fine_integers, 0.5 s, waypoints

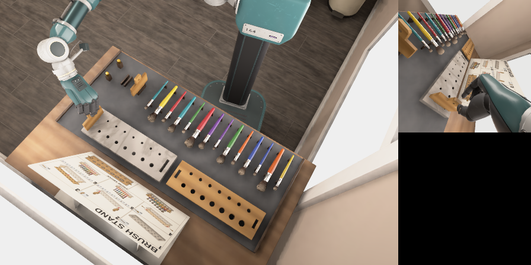R 508 -458 123, 34 -4 -94, 27 96 6, 8, tips 15 30 125, 15 63 126, 6 43 74, -10 41 66, -22 40 58. Base. Camera 849 -14 1083, -37 -7 -92, -31 95 6
50778,-45769,12304,4025,27626,178,770,1522,3026,12468,1543,6271,12551,625,4323,7398,-961,4070,6573,-2190,3986,5834,0,0,0

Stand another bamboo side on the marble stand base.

43226,-41899,16304,4015,27633,190,1235,1522,2727,12468,1543,6671,12551,619,4329,7416,-962,3979,6592,-2093,3908,5931,11,33,-6
